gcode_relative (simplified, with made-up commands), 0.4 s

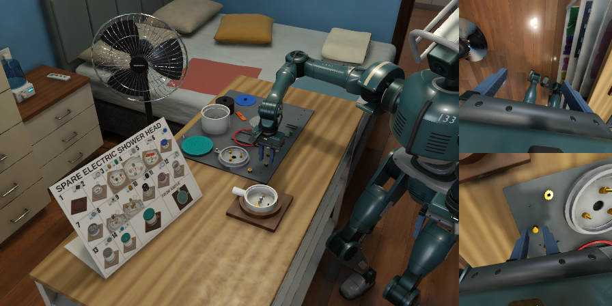R 382 -390 841, -1 0 -100, 43 -90 0, 28. L 436 276 1037, 1 0 -100, 22 -98 0, 110. Base. Camera 1212 490 1802, -47 -63 -61, -80 60 0

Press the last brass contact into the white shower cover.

T1 G91 G1 X-0.8 Y0.5 Z-17.0 A0.4 B-0.3 C0.5 S28.3
